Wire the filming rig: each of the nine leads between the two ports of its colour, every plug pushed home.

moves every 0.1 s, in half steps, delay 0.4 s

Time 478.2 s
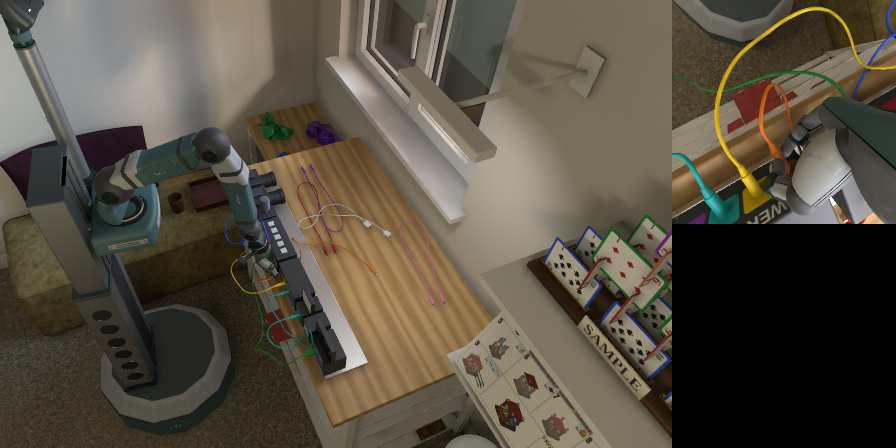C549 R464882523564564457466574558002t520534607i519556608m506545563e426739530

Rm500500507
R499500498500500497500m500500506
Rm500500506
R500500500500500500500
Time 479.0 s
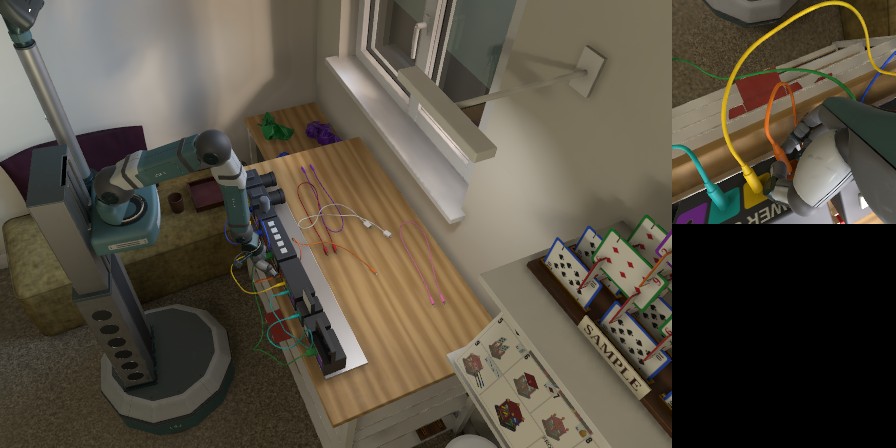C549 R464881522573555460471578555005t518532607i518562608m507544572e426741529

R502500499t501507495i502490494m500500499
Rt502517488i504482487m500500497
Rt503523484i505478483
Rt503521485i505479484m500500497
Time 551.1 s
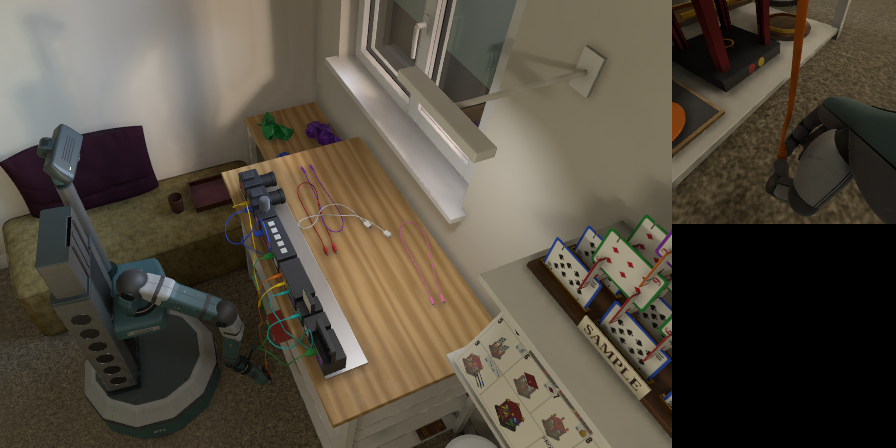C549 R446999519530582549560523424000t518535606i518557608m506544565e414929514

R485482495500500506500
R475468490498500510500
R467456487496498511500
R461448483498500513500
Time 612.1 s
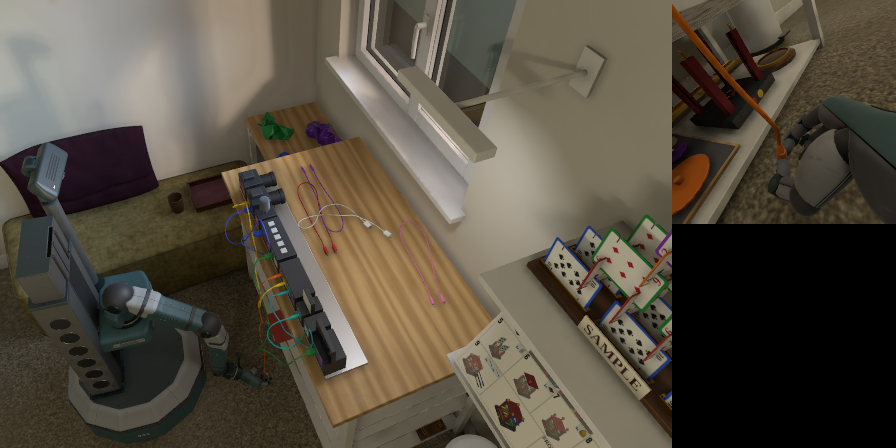C549 R447999520569547556555518418000t516536606i519557609m507545563e396951514

hold
hold
hold
hold
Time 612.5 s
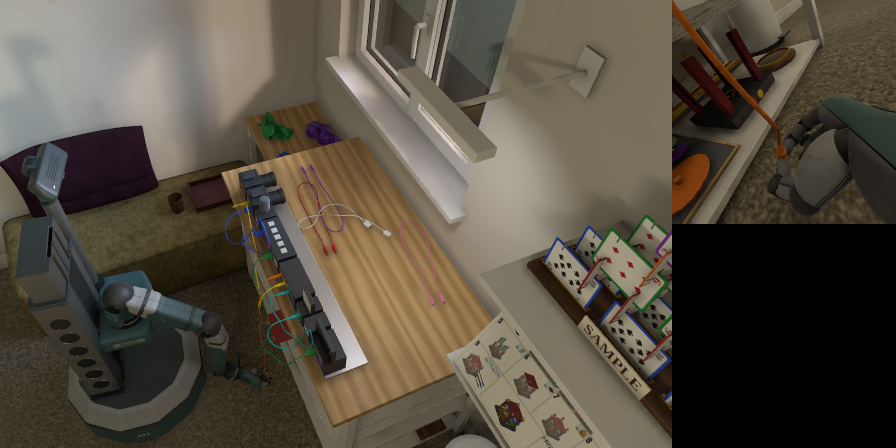C549 R447999520569547556555518418000t516536606i519557609m507545563e396951514

hold
hold
hold
R500492500
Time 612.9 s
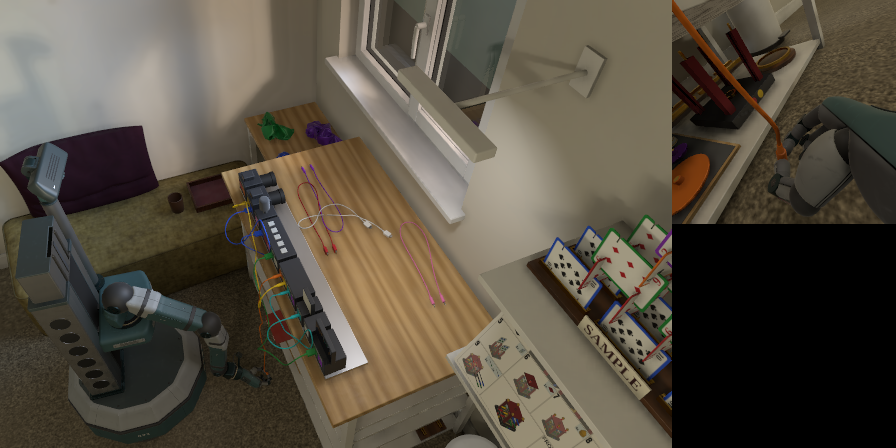C549 R447999520569547556555518418000t516536606i519557609m507545563e396951514

R499482498
R497472500498500501500
R493462498497498505500
R483456493492496518500
R474454488490494531500
R464450484486492539500
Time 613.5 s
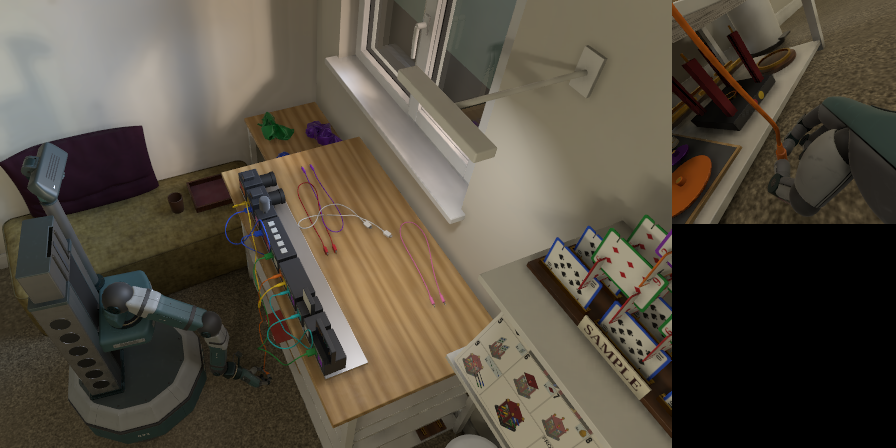C549 R447999520569547556554518418000t516536606i519557609m507545563e397949514

R456446480484488546500
R454438482484486546500t506521487
R456430483486484542500
R456424483486482539500
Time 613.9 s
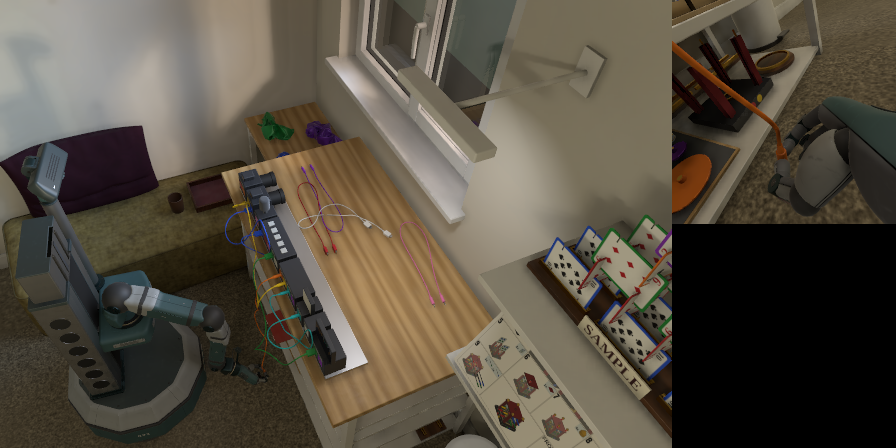C549 R443999519561558554554520418000t516536606i519557609m507545563e402934512

R456420483489480536500
R457422485491480535500
R461428486494482532500t503523485
R471446491496486525500
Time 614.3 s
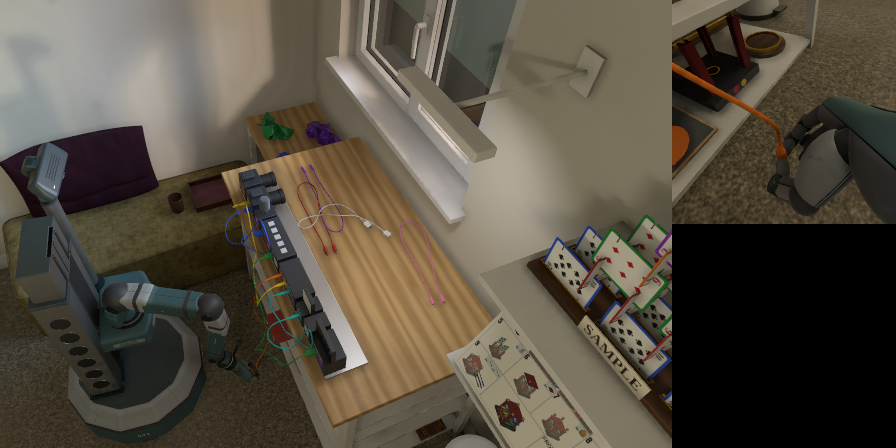C549 R432999514534579551554528421000t517536606i519557608m507545563e403908508

R481464493497490518500
R492482497
R499494498500498503500
hold
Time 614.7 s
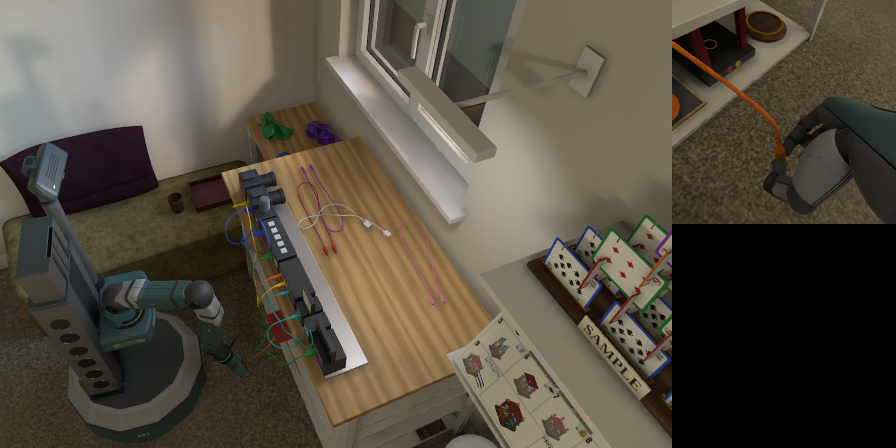C549 R422999510507587548556536426000t520535608i519556608m507545563e398884505

hold
hold
R500496500
R500490500e500490500
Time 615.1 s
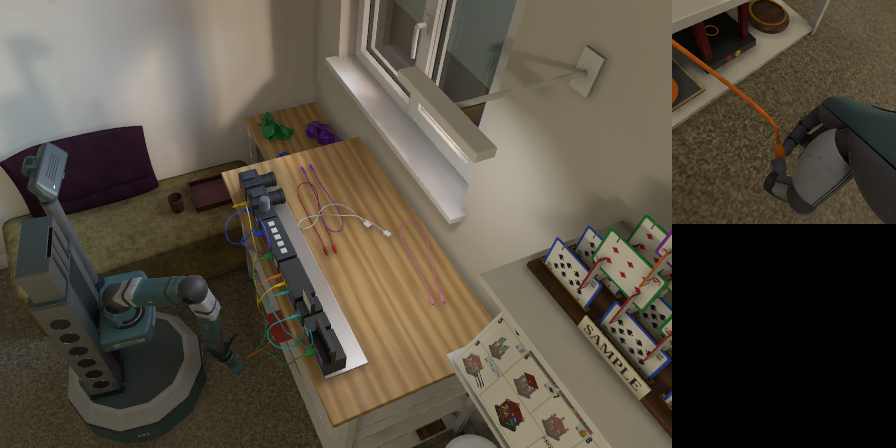C549 R419999509498588547557540428000t520535608i519556608m507545563e395878505

R500484500e500484500
R500478500e502478499
R500472500e500472500
R500464500e500464500
R500460500e500460500
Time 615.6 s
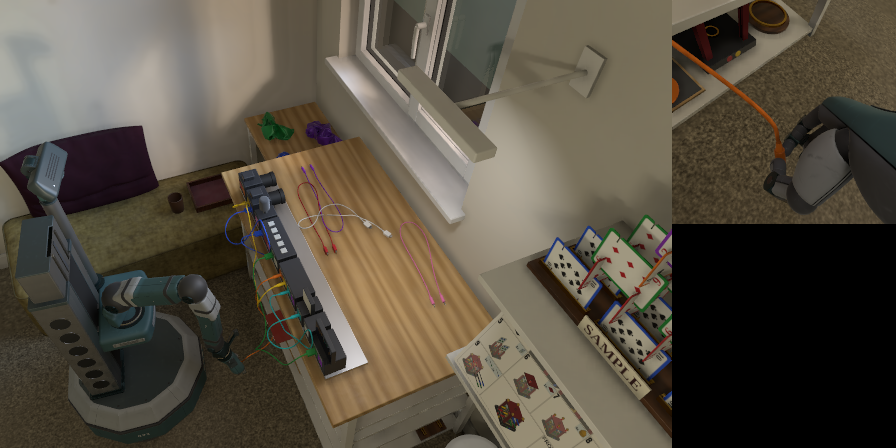C549 R419999509498588547557540428000t520535608i519556608m507545563e395877505

R500454500e498454501
R500448500e496450501
R500452500e497452500
R500456500e500456500
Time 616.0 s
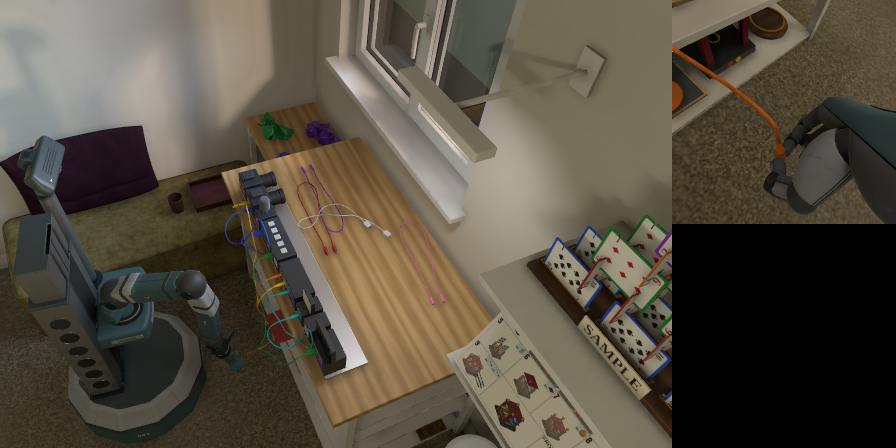C549 R419999509498588547557540428000t520535608i519556608m507545563e395871505

R500456500e500456500
R501456502e500456500
R500460500e500460500
R500462500e500462500
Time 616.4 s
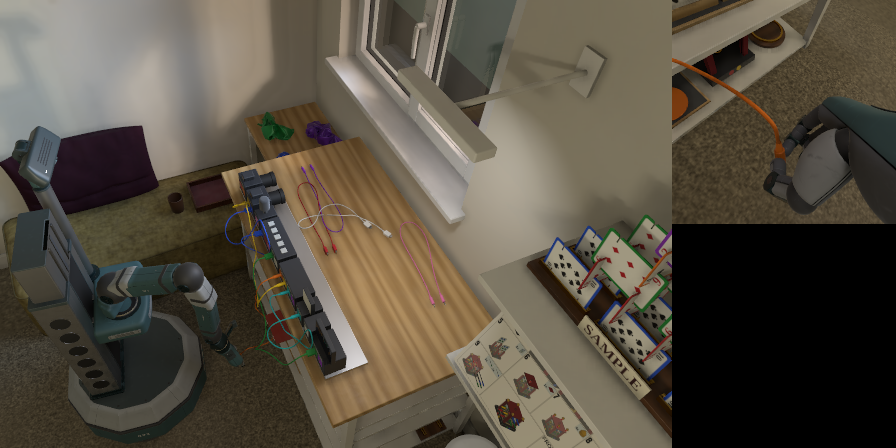C549 R419999509498588547557540428000t520535608i519556608m507545563e394860505

R500462500e500462500
R500460500e500460500
R500460500e500460500
R500462500e500462500
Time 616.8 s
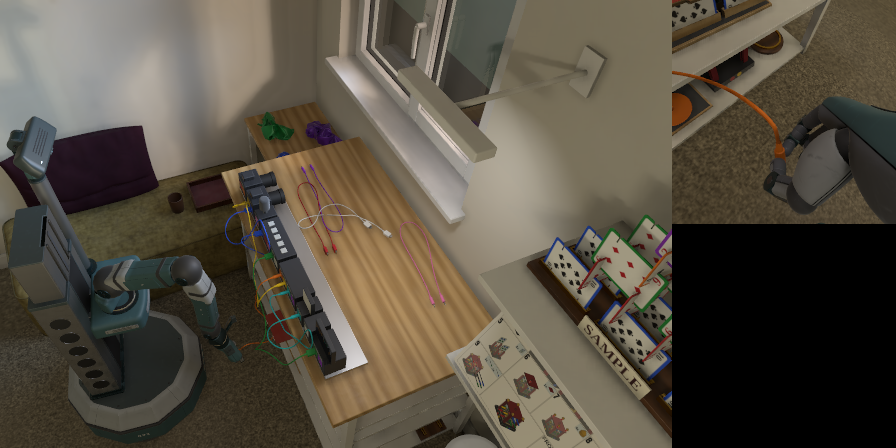C549 R419995509498588547557540428000t520535608i519556608m507545563e394851505

R500462500e500462500
R500460500t502523484i504481486e500460500
R500460500e500460500
R500462500e500462500
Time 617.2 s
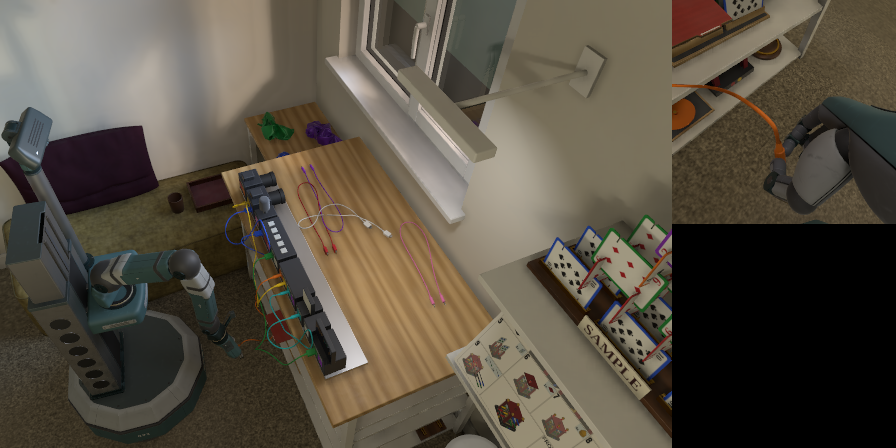C549 R419987509498588547557540428000t520535608i519556608m507545563e394842505

R500466500e503464500
R500460500e501460502
R500458500e500458500
R500458500e500458500
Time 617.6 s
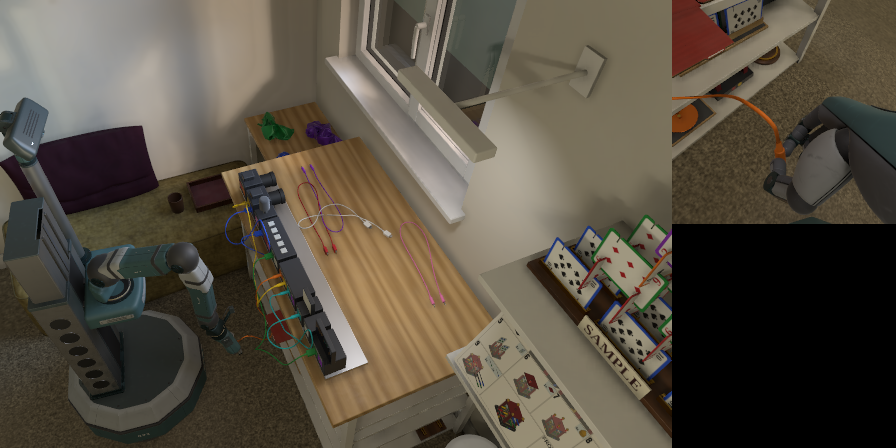C549 R419978509498588547557540428000t520535608i519556608m507545563e394834505

R500458500e500458500
R500458500e500458500
R500460500e500460500
R500460500e500460500
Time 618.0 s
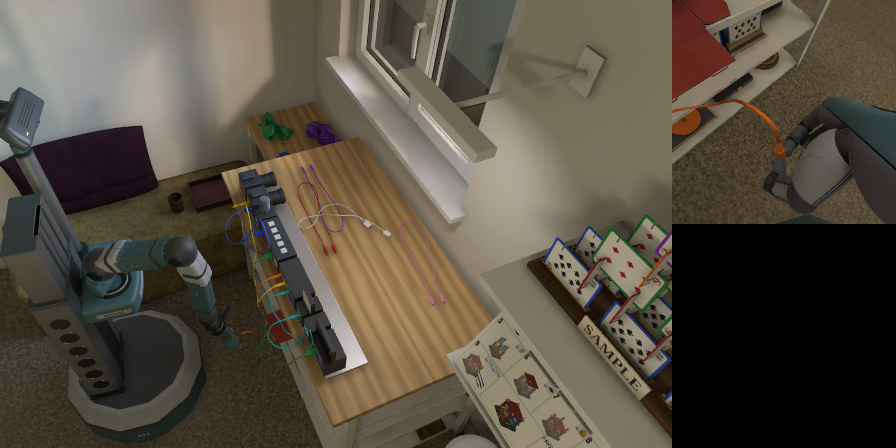C549 R419969509498588547557540428000t520535608i519556608m507545563e394825505

R500458500e498458501
R500458500e498460501
R500462500t501523483e501462502
R498460501e501460502
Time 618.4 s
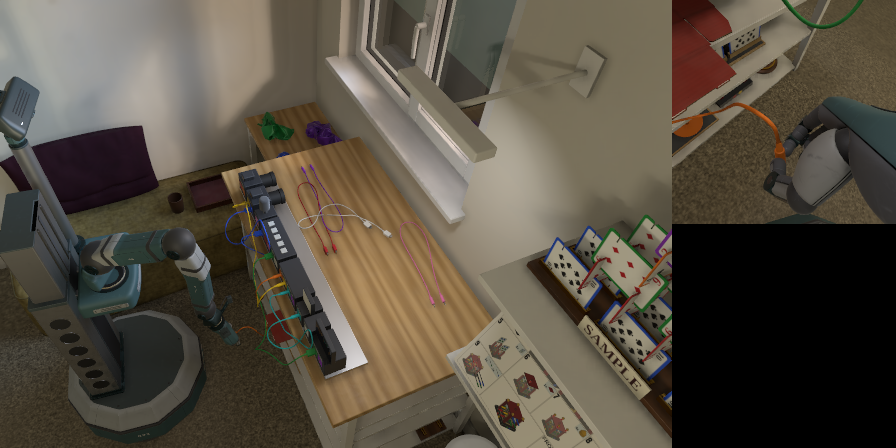C549 R419960509498588547557540428000t520535608i519556608m507545563e394816505

R498460501e501460502
R501460502e500460500
R503460500e500460500
R500460500e500460500
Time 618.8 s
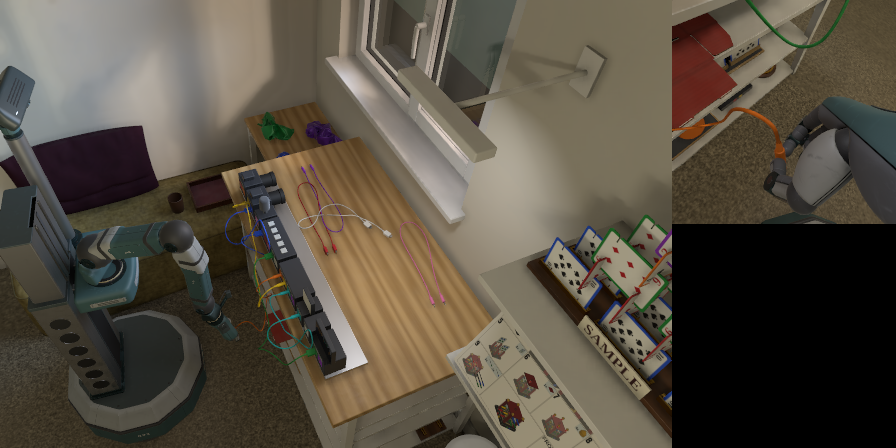C549 R419951509498588547557540428000t520535608i519556608m507545563e394807505

R500460500e500460500
R500460500e500460500
R500458500e500458500
R500460500e500460500
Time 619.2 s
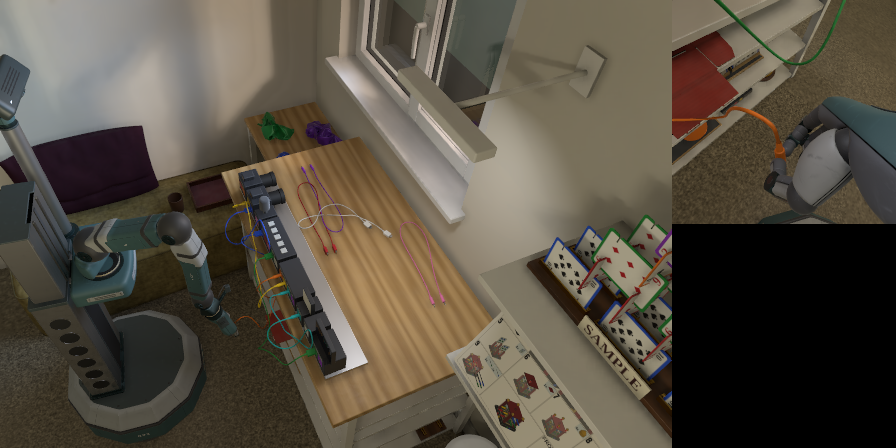C549 R419944510498588547557540428000t520535608i519556608m507545563e394799505

R500460500e500460500
R500462500e500462500
R500464500e502464499
R500470500e504470499
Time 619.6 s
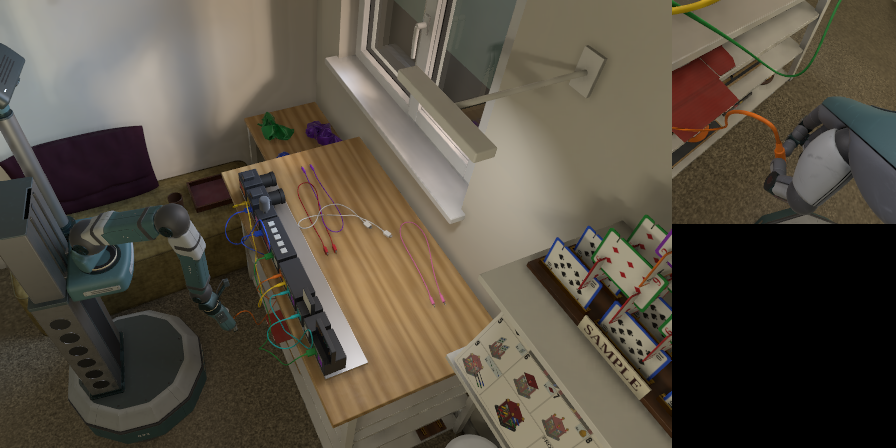C549 R419934509498588547557540428000t520535608i519556608m507545563e394790505

R500476500e504476499
R500482500e503482500
R500490500
hold
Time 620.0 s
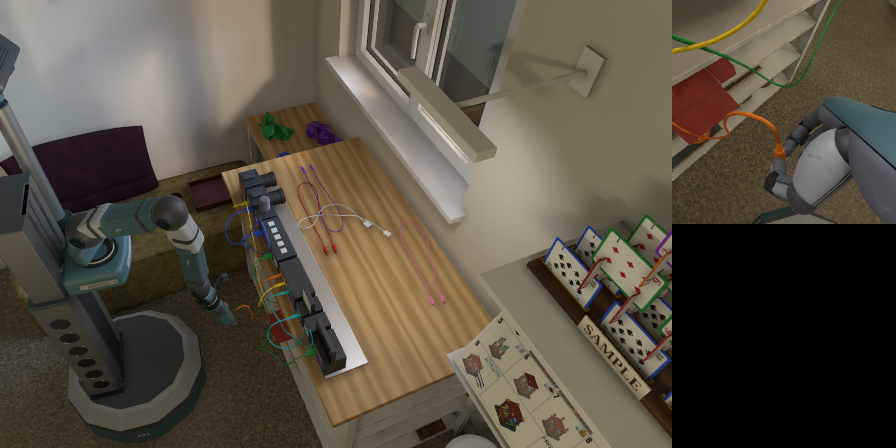C549 R419926509498588547557540428000t520535608i519556608m507545563e394782505

hold
hold
hold
R500492500
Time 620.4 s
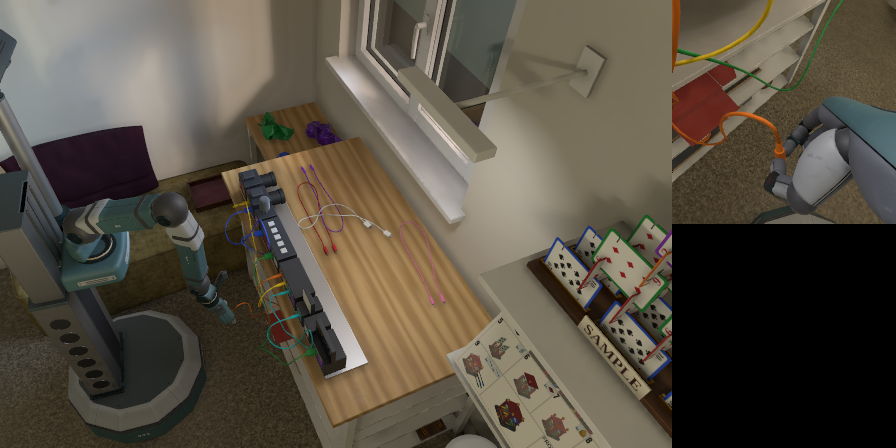C549 R419923509498588547557540428000t520535608i519556608m507545563e395778505

R500482500
R498468501498498501500
R497456500498494504500
R493442501495482507500
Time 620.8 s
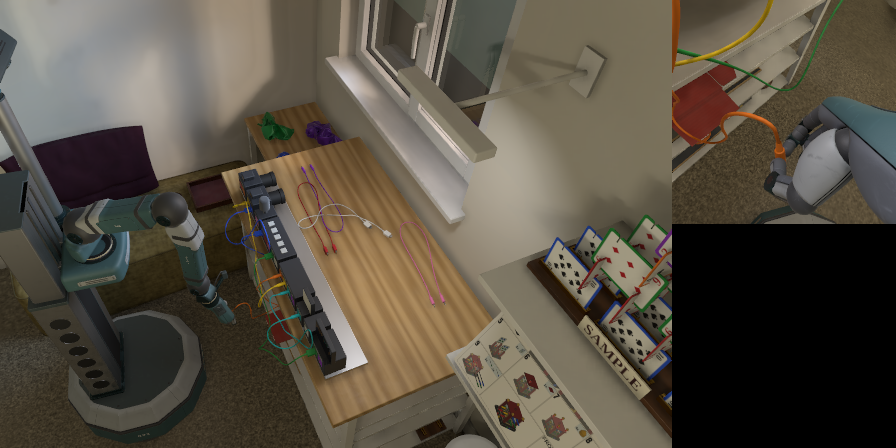C549 R419923509498588547557540428000t520535608i519556608m507545563e395778505

R489428502492468509500
R486418505491456514500
R483416507490450516500t500523482
R485422513489446515500
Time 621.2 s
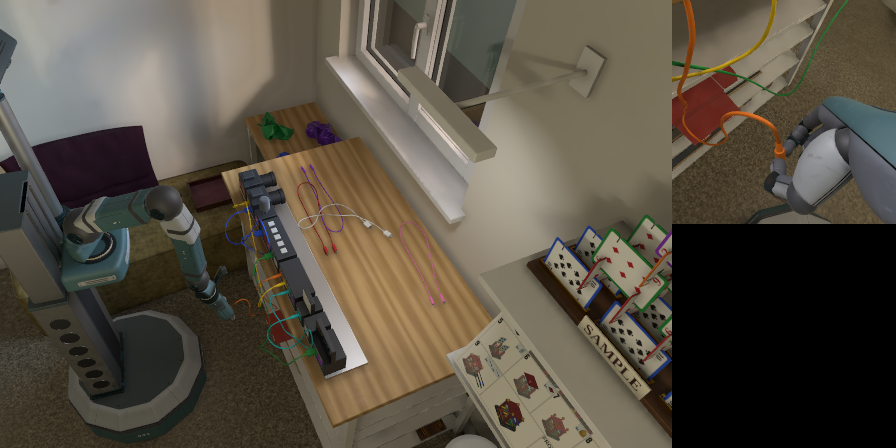C549 R419917509496588547558540429000t520535608i519556608m507545563e392772505

R489430521491442511500
R492438531491442508500
R494446535491442508500
R495450537492442507500
